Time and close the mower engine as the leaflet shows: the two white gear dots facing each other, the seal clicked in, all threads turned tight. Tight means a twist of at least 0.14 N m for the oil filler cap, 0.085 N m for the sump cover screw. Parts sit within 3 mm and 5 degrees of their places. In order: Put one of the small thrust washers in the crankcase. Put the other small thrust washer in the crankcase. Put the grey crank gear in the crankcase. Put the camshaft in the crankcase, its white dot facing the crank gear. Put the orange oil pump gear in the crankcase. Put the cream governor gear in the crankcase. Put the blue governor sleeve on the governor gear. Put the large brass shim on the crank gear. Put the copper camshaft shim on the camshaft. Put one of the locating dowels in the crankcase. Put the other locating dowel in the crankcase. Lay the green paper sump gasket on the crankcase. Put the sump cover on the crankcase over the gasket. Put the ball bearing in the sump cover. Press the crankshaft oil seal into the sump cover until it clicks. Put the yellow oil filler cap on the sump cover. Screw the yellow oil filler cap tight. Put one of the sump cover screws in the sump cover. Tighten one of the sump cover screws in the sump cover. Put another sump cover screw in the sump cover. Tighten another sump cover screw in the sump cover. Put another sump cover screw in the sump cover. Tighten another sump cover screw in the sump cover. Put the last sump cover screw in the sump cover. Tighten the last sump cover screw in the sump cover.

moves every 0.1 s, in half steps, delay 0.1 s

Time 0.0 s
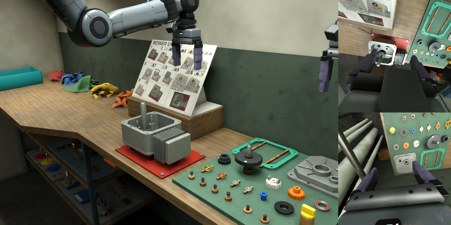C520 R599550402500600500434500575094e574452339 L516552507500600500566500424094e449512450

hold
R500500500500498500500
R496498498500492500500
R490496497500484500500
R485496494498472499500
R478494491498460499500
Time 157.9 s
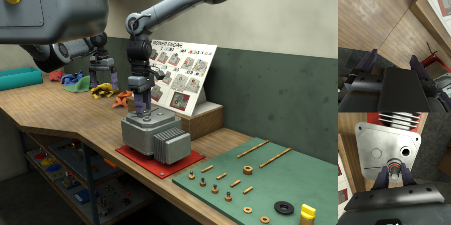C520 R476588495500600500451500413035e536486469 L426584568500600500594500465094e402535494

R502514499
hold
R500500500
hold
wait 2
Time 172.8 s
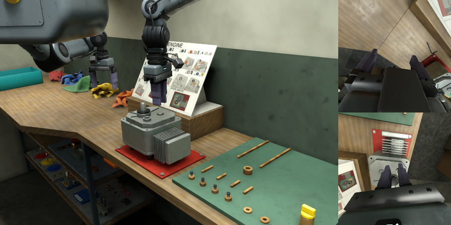C520 R496577474500600500446500416022e557477450 L426584568500600500594500465094e402534494

R579530416500508500500
R579530416500508500500
R579528416499508498500
R579528416500508500500
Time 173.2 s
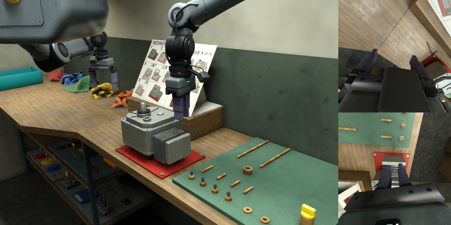C520 R513583456500600500440500420022e570480425 L426584568500600500594500465094e402534494

R579528416500508500500e535516347
R582528414499508498500
R580528418500508500500
R580528418500508500500
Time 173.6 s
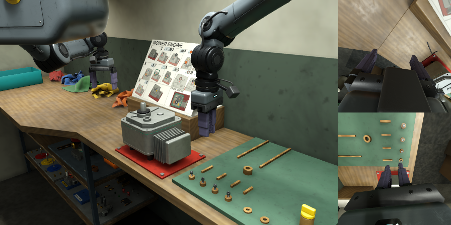C520 R530589437500600500436500423022e575482392 L426584568500600500594500465094e402534494

R580528415500508500500
R580528415500508500500
R581528417499508498500
R581528417499508498500
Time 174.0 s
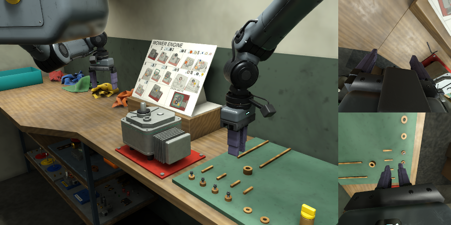C520 R548596419500600499431499428022e568479365 L426584568500600500594500465094e402534494

R580528415500508500500
R579528416500508500500
R578528419502508499500
R577526422502508499500
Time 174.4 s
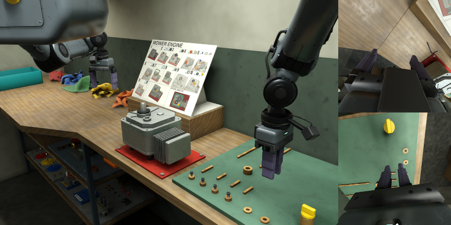C520 R566602400500600500427500432022e562475352 L426584568500600500594500465094e402534494

R571524426500506500500
R555518442500506500500
R536512461e496504491
R518508481499502498500
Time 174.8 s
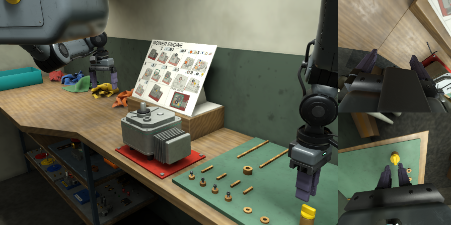C520 R578606387500600500424500435022e560474350 L426584568500600500594500465094e402534494

R506504494
R500500500
hold
hold
hold
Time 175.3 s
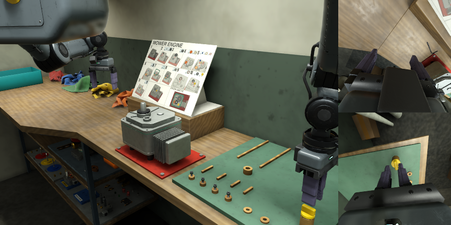C520 R579606386500600499424500435022e560474349 L426584568500600500594500465094e402534494

hold
R496512501501502497500e506496513
R491524501501504494500e516498523
R493526500501504497500e516504528
R499524498e515504526
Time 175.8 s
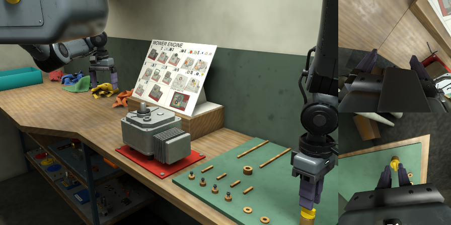C520 R577610386502600500422502437022e563474354 L426584568500600500594500465094e402534494

R502518499e511506519
R500510500e510504515
hold
R500502500
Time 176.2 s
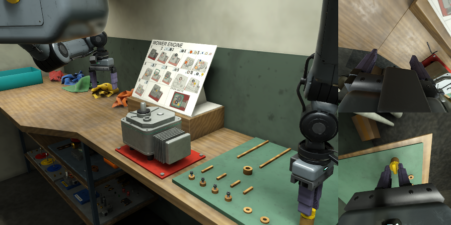C520 R577613386502600500422502437022e565475357 L426584568500600500594500465094e402534494

hold
R500500500500500500478
hold
hold
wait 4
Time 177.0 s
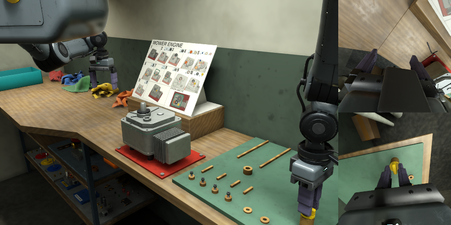C520 R578613386502600500422502437020e565475357 L426584568500600500594500465094e402534494

hold
hold
hold
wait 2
R500480500
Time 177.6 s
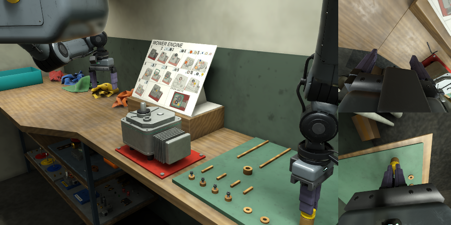C520 R578613386502600500422502437009e565475357 L426584568500600500594500465094e402534494

R500460500501500502500
R502452499501500504500
R500452500
R493458507499494503500
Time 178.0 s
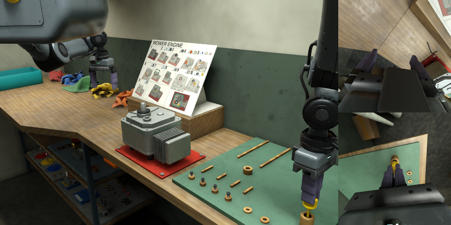C520 R578603386501600500422500437009e560470350 L426584568500600500594500465094e402534494

R482464517500484500500
R464472536500468500500
R445478554500450500500
R429480570500436500500
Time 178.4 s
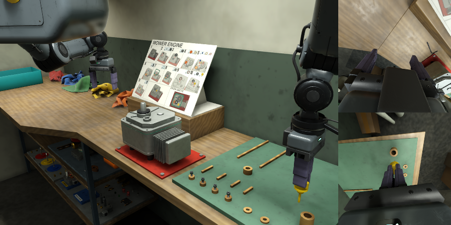C520 R570597394500600500439500420009e560468349 L426584568500600500594500465094e402534494

R423480578500430500500e519516528
R421478580500428500500e525522537
R421478580500428500500e528526546
R419478581500428500500e533532560
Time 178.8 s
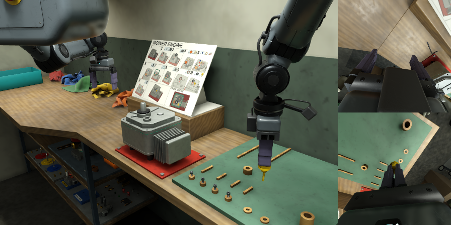C520 R553592411501600500490500401009e565472357 L426584568500600500594500465094e402534494

R418480579498428501500
R419478581498428501500
R421478580500428500500
R421478580501428502500
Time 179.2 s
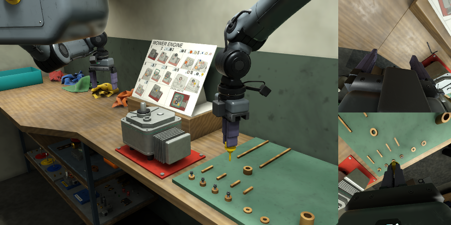C520 R535587429501600500544500410009e572481376 L426584568500600500594500465094e402535494

R420478578499428503500
R419478581500428500500e507536643
R419478581500428500500e493526651
R418478579500428500500e481508655
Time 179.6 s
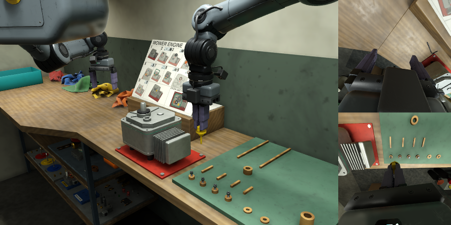C520 R517582446500600500585500447009e574489406 L426584568500600500594500465094e402535494

R418480579500428500500e467478662
R419478581500428500500e451454660
R419478581500426500500e436444649
R420478578500426500500e429456624
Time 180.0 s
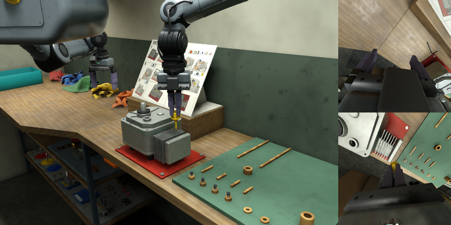C520 R499577464500600500600500501009e563481441 L426584568500600500594500465094e402534494

R421478577500428500500e425470603
R425480572500434500500
R434484563501442502500
R454502546501460502500
